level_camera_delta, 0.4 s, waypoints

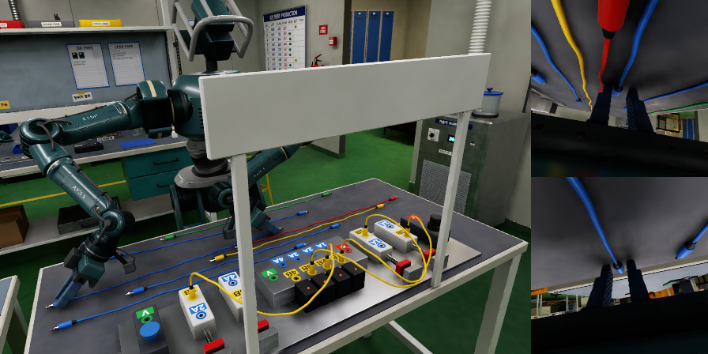R -484 514 612, -61 71 -35, 49 -1 -87, 21. L -1 514 892, 61 71 35, -50 0 87, 21. Base. Camera 530, -2 36 93, 100 4 0

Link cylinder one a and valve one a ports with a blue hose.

R500505500501500499479 L501503500500500500479 B499500500
